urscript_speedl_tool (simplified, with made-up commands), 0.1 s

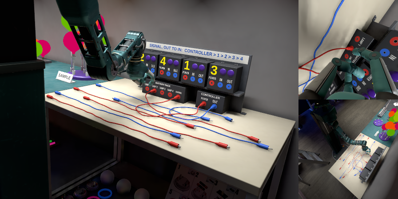R 5 295 1202, 39 70 60, 44 -71 55, 33, tips 0 30 107, 19 11 152, -19 11 152. Base. Camera 367, 2 29 96, 100 -8 0

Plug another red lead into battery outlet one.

speedl(in_tool([0.060, -0.040, -0.082, -0.30, 0.38, -0.47]), a=5)
rq_move(199)
set_thumb([0.000, 0.000, 0.000])
set_index([0.000, 0.000, 0.000])
set_middle([0.000, 0.000, 0.000])
set_base([0.000, 0.000, 0.00])
